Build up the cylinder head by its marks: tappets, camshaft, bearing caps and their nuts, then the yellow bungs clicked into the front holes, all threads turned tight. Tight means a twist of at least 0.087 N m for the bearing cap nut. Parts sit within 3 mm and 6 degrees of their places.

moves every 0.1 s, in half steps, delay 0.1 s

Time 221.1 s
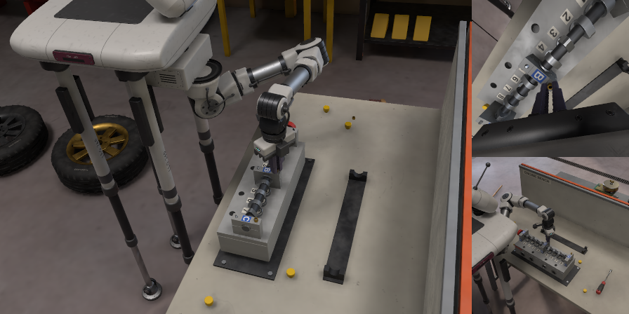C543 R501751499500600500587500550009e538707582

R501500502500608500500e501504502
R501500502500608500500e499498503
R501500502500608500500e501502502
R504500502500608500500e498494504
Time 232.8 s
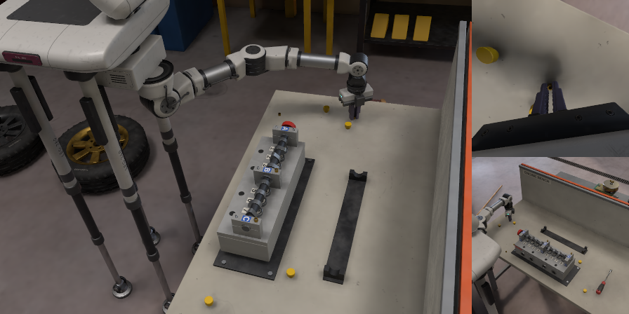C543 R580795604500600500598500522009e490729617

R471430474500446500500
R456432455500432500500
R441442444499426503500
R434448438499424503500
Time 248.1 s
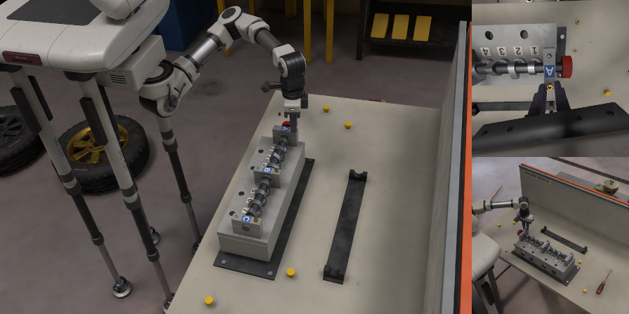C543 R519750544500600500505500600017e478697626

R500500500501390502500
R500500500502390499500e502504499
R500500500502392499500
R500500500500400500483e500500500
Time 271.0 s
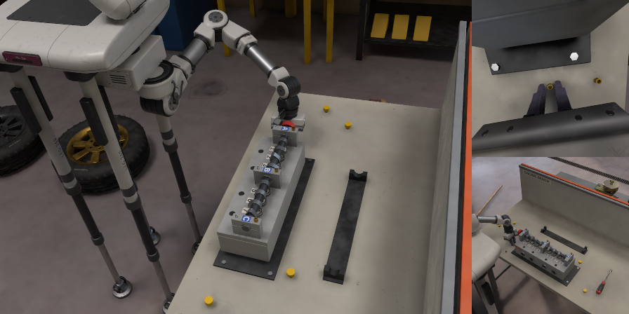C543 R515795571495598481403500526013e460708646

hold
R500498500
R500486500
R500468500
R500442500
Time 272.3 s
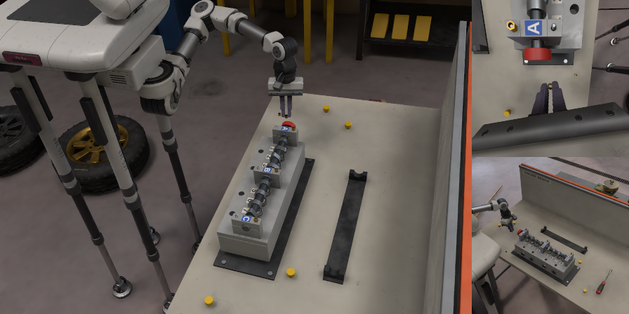C543 R515755570498598480401500511009e452698647

R467448428500474500500e515464476
R462470417500474500500e527476472
R462488422500476500500e534494475
R476510449498484501500e524504486
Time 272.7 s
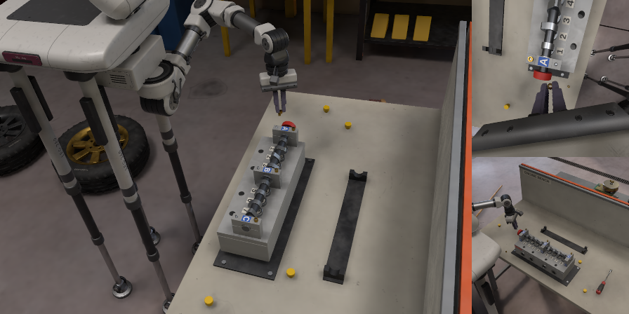C543 R510744559502598481400500494009e455692642

R489524476498492501500
R497522495
R499514498
hold
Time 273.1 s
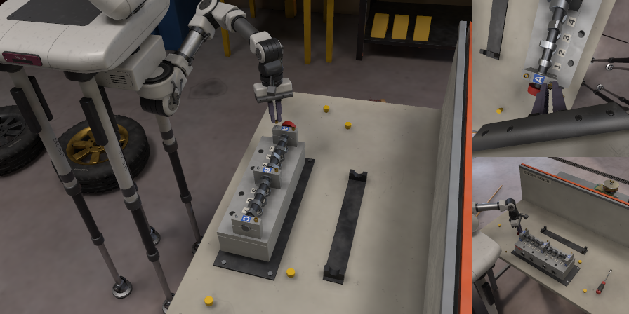C543 R505746549503598480401500484009e459693640

hold
R501500502
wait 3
R500502500
R500506500
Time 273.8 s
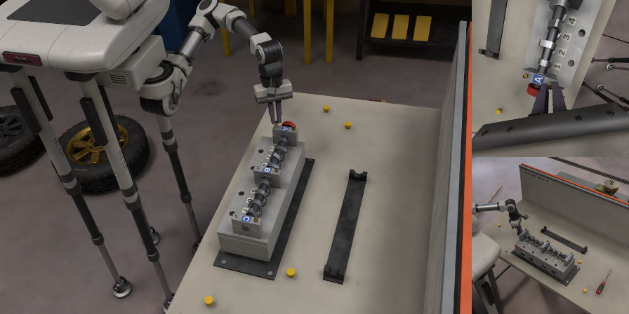C543 R505747549503598480401500484009e459693641

R500508500
R499510498
R499510498
R502510499
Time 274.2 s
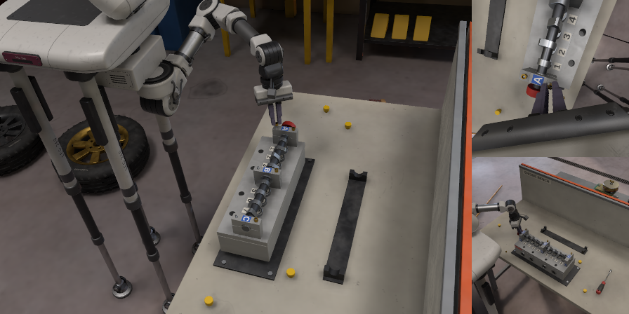C543 R505748550503598480401500484009e459693641

hold
hold
R500504500500514500500
R500504500500528500500
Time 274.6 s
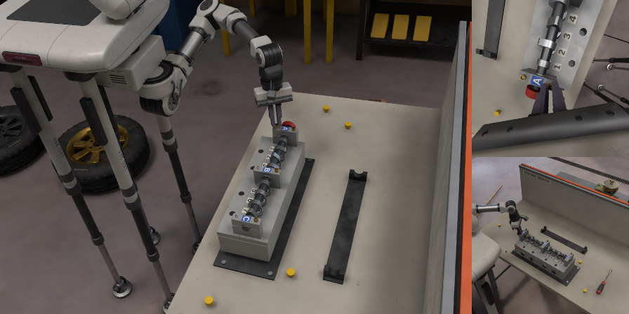C543 R505750549503598480401500484009e459694641

R500504500500534500500
R500504500500536500500
R500504500500536500500
R500504500500536500500
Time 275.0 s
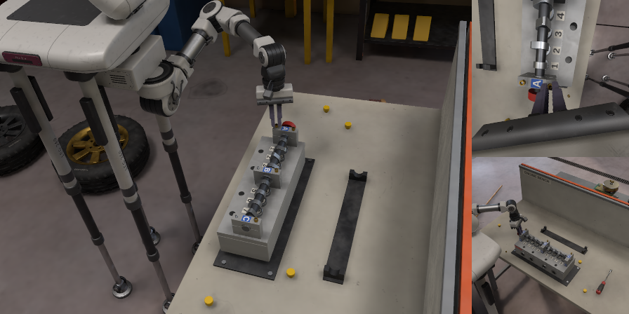C543 R505750549499598480400500503009e462697641

R500504500500536500500
R500504500500536500500e520526494
R500504500500536500500
R500504500500536500500
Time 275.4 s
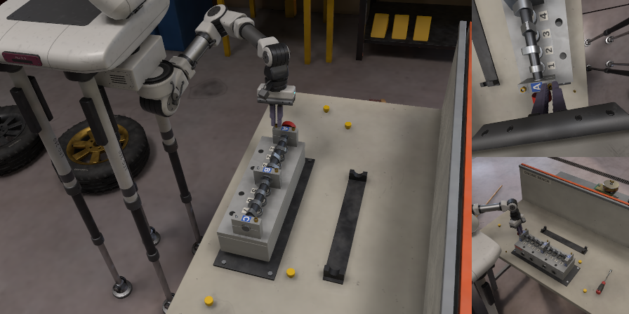C543 R505750549494598481405500532009e465702640

R500504500500536500500
R500504500500536500500
R498504501500536500500
R498504501500536500500
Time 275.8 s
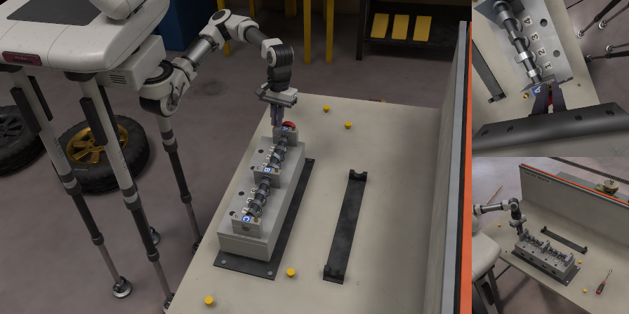C543 R505750549489598484417500555009e469705638

R498504501500536500500
R498504501500534500510
R498504501500522500500
hold
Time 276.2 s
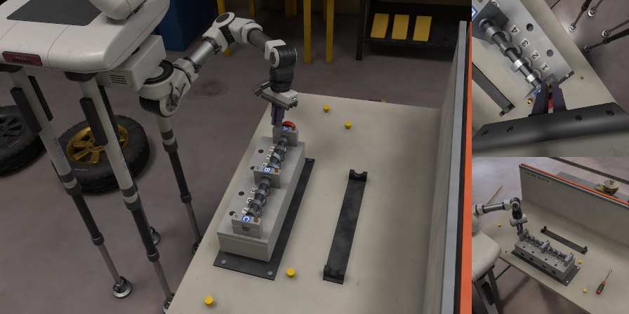C543 R505750549486598487433500575009e472707637

hold
hold
hold
R502498499500496500500
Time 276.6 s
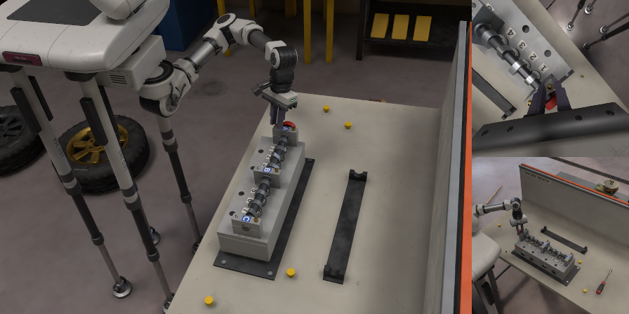C543 R505750549485598487436500577019e472708636

R502500499505470497500
R502500499508444494500e483468504
R500500500512432492500
R501500502512430492500
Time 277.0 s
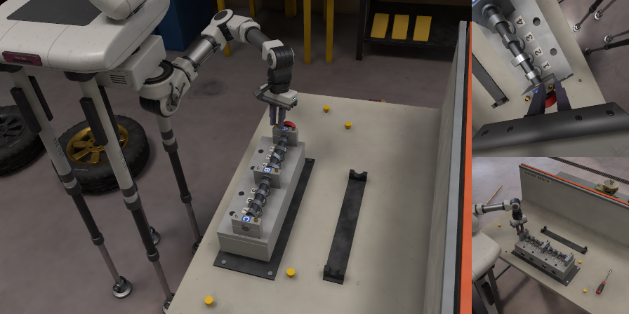C543 R505750549491599488418499557019e470704637

R503500501513430494500
R501500502514430496500e492454484
R498500501513430498500e506482484
R498500501512434499481e509488484
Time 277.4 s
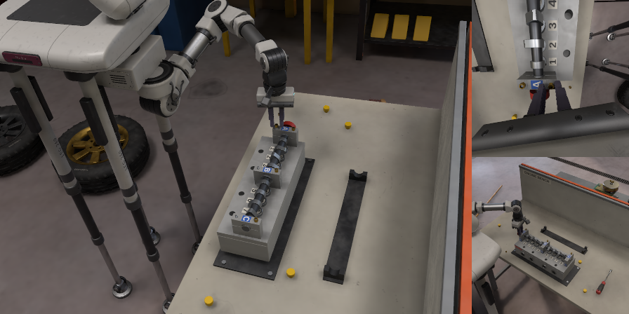C543 R506750550500600496400500508019e467693635

R500500500507458500500
hold
hold
hold
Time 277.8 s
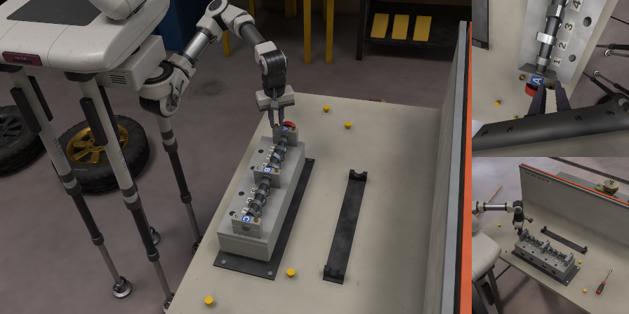C543 R506750550500600500401500483018e468691633

R503500501500500500500
hold
hold
R500500500500546500500
R500500500500592500500
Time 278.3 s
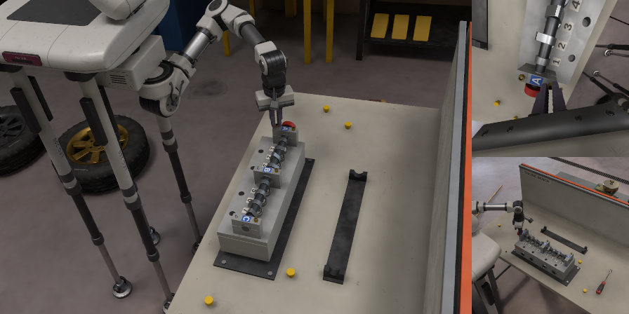C543 R505750550500600500401500486009e468691633

R500500500500612500500
R500500500500612500500e524554503
R498500501500612500500
R498500501498614501500
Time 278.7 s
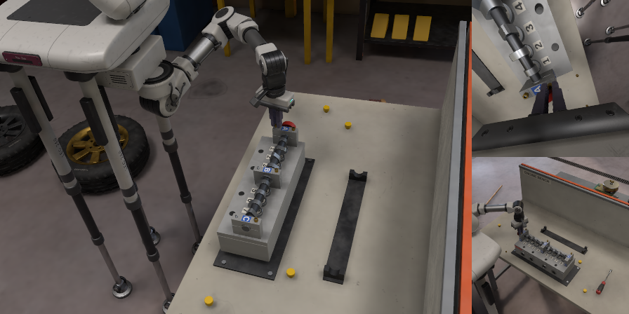C543 R506750549500600500422500562009e472700634

R498500501498614501500e507522500
R498502501500612500500e503510501
R497502502500612500500e501508502
R497502502501612502500e498498501
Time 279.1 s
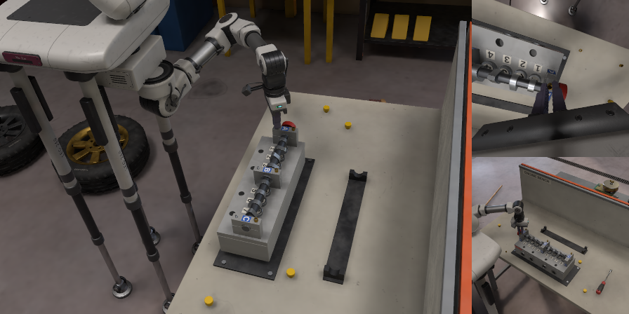C543 R506750549501600500494500600009e474706634

R497502502501612502500
R498502504501612502500e498498501
R498502504501612502500e498496501
R498502504501612502500e496488501
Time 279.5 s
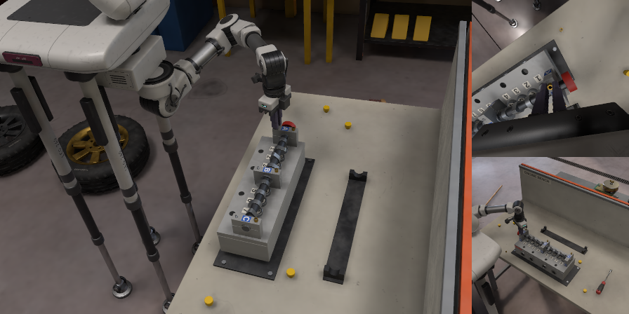C543 R506750549501600500570500572009e475707634

R498502504501614502500e500500500
R499502506501612502500e498500501
R499502506501612502500e498500501
R499502506500612500500e500504500
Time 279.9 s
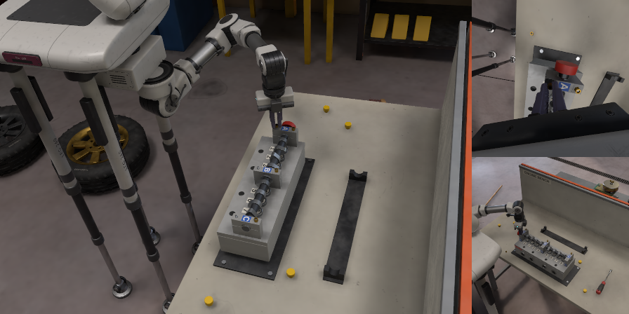C543 R505750549500600500600500497009e474707634

R501502504500612500500e498498501
R501502504501612502500e500498500
R501502504500612500500e496492501
R501502504500612500500
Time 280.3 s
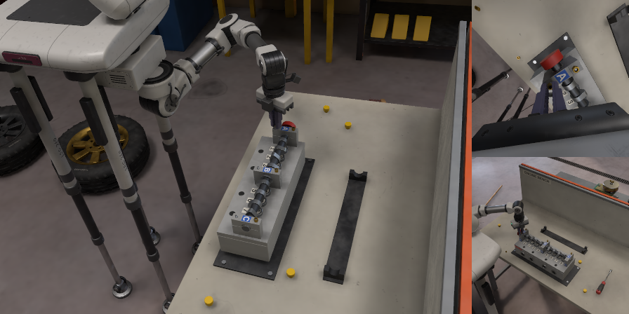C543 R505750549500600500565500424009e475707634

R501502504500612500500e497496502
R502502503500612500500e500500500
R502502503502612499500e500498500
R502502503500612500500e498498501
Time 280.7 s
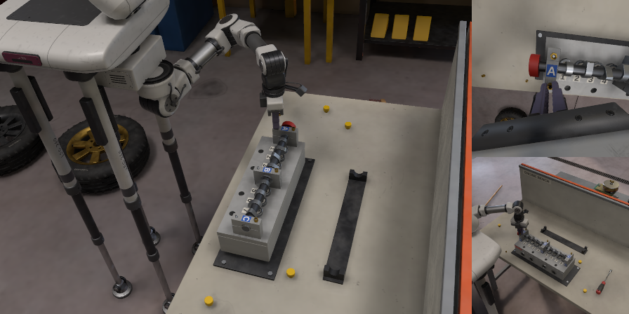C543 R505750549500600500487500401009e474707634

R502502503500612500500
R501502502500604500510
R501502502500566500508
R501502502500526500500
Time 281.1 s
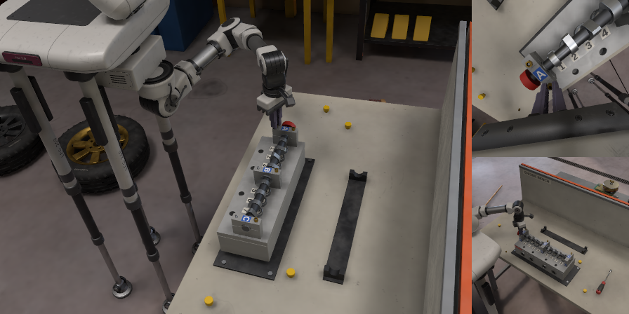C543 R505750549500600500422500438009e476711634

hold
hold
hold
hold
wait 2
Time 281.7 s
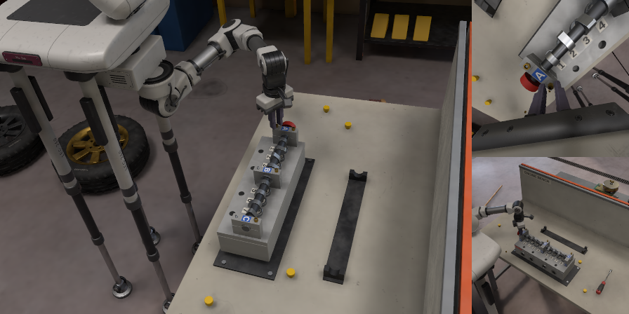C543 R505751550500600500419500442017e476712634

hold
R499500498
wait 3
R500500500500456500500
R500500500502410499500
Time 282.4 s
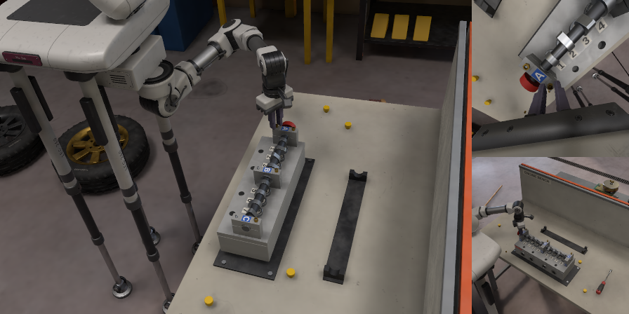C543 R505751549500600500419500442017e476712634

R498500501502392499500e482454505
R498500501500392500500
R500500500500390500500
R502498499500390500500
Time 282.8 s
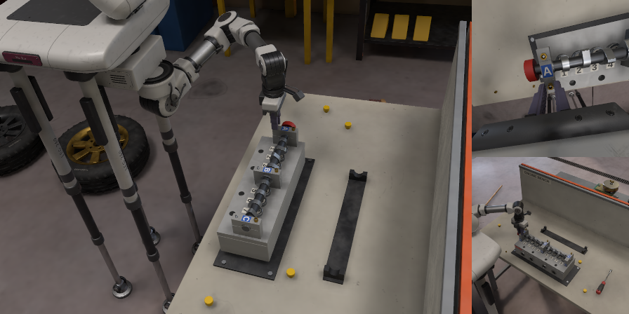C543 R505751549500600501468500405017e473704634

R500498500500392500500
R500500500500392500500e490480499
R500500500500390500500e493488500
R500500500500390500500e501504502
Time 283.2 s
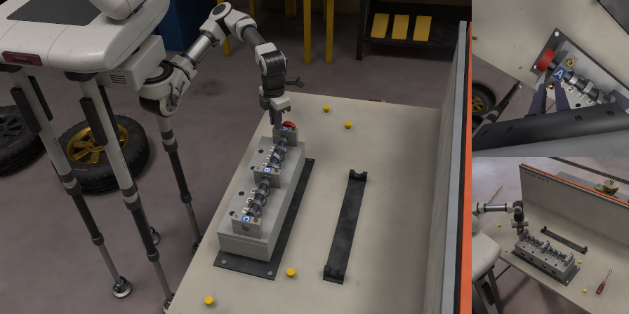C543 R505751550500600500555500416017e470696633

R500500500502392499500e498496501
R500500500502392499500e503504501
R500500500500390500500e497496499
R500500500500390500500e501506502
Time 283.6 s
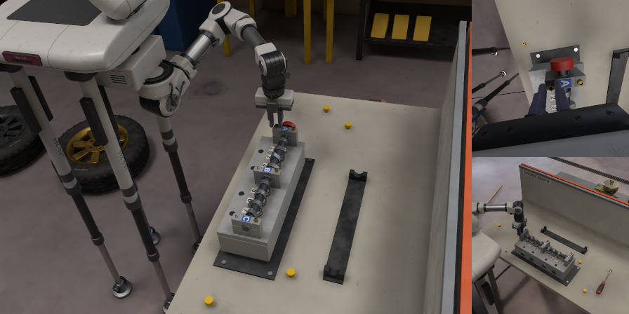C543 R505751550500600501598500481017e470696633

R501500502500392500500e499504503
R500500500500392500500e502508503
R500500500502390499500e500500500
R499500498502392499500e503504501
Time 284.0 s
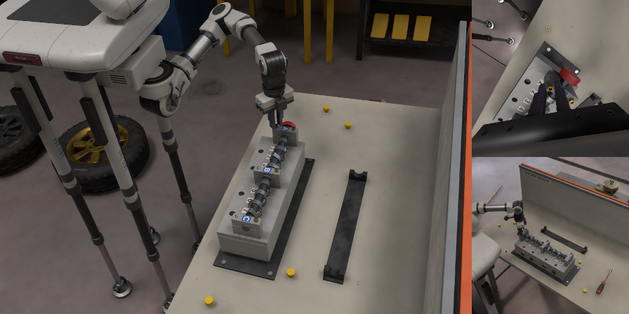C543 R505750550500600500581500558017e470697634

R500500500500392500500e498498501
R500500500500390500500e502502499
R500500500500390500500e499496498
R500498500500392500500e502502499
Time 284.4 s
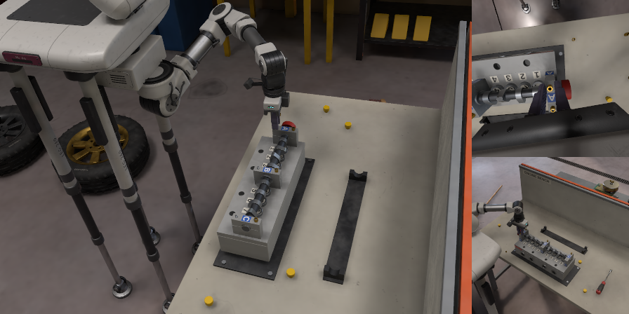C543 R505751550500600500514500599017e470697634

R501498502502392499500e501498497
R500500500500390500500e500502500
R500500500500390500500e499496498
R500500500500398500483e503506501
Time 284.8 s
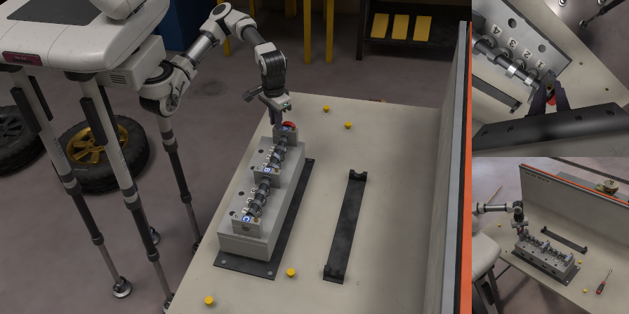C543 R505750550500600500447500585017e470697634

R500500500500436500500
R500500500500484500500
R500500500500542500500
R497500502501588502500e519542499
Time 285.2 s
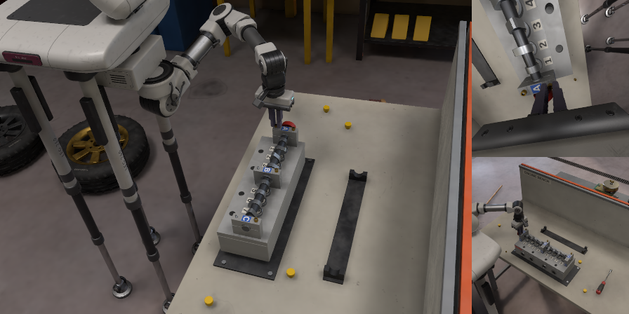C543 R505750549500600499409501541010e470697634

R498500501501610502500
R497500502500614500500
R497500502500614500500e507522500
R497500502501612502500e503508501
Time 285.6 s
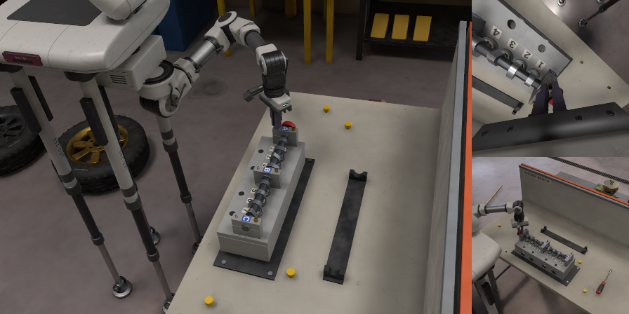C543 R505750549500600500459500591009e474706634

R497500502501612502500e498496501
R497500502501612502500e498494501
R497500502501614502500e501504502
R497500502501614502500e500498500
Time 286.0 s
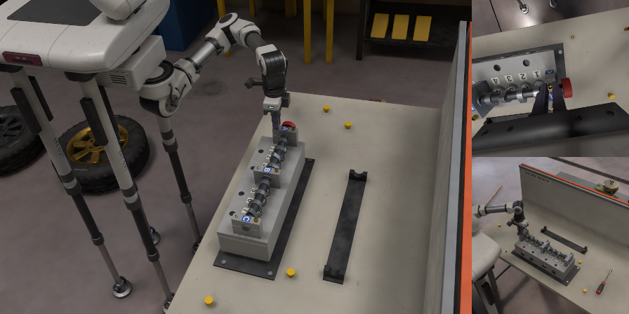C543 R505750549501600500529500596009e474706634

R497500502501612502500
R498500504500612500500e497498502
R498500504501614502500e498500504
R498500504501614502500e496488501
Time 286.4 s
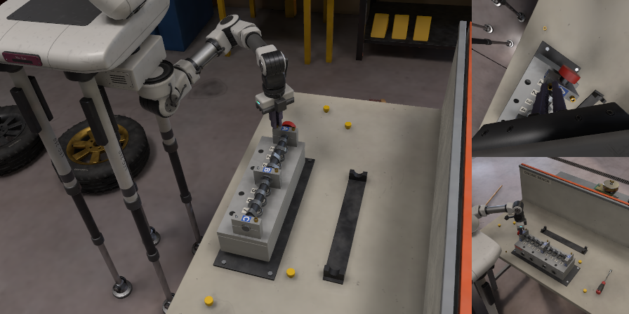C543 R505750549500600500590500544009e474707634

R498500504501612502500e499502503
R498500504500612500500e498500501
R498500504501612502500e498496501
R498502504501612502500e502502499
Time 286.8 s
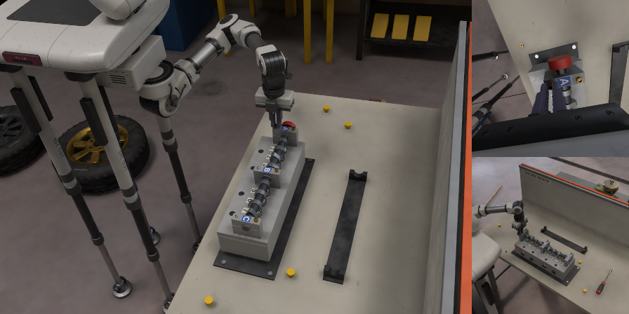C543 R505750549500600500593500464009e474707634

R498502504500612500500e498500501
R499502503500614500500
R499502503501614502500e498496501
R499502503501612502500e498496501
